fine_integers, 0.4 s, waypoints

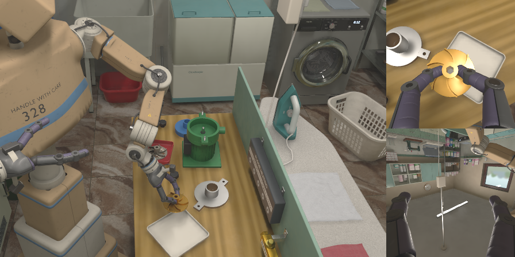R 363 -212 619, 23 97 -7, -97 24 4, 126, tips 0 -74 146, 0 74 147. L 467 141 124, 57 11 -81, 20 -98 1, 16, tips 0 16 145, 0 -16 146. Base. Camera 926 -703 1226, -34 70 -63, 88 47 5
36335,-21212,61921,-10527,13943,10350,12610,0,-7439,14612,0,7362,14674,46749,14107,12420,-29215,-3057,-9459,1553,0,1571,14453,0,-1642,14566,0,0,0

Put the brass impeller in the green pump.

36351,-21261,61912,-10535,13948,10332,12610,0,-7436,14613,0,7360,14675,42108,26721,19183,-28628,-4786,-9137,105,0,-1426,12715,0,2728,11602,-2,2,1
